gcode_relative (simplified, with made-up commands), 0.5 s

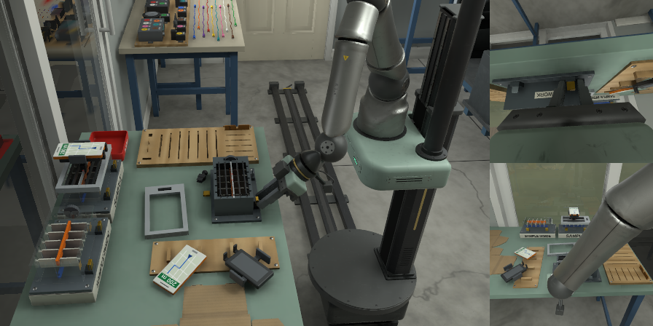R 449 337 883, 71 -1 -70, 1 100 0, 24. Base. Camera 571 1276 1674, -7 -81 -58, -100 8 1

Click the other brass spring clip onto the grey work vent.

G91 G1 X-16.9 Y0.3 Z21.9
